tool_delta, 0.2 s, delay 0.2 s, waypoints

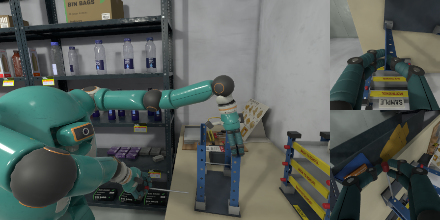R -93 473 674, 41 72 56, 29 -68 67, 7, tips 0 -12 145, 12 13 146, -12 11 146. L 241 285 590, 23 97 -5, 21 0 98, 0, tips 0 7 144, 12 -6 146, -12 -6 146. Base. Camera 539, -1 21 98, 100 3 0

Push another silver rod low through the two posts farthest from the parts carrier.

R501500500501499500493t500510496i500490496m500496498 L513501507500500500500t500477486i500518490m500519490 B500500500
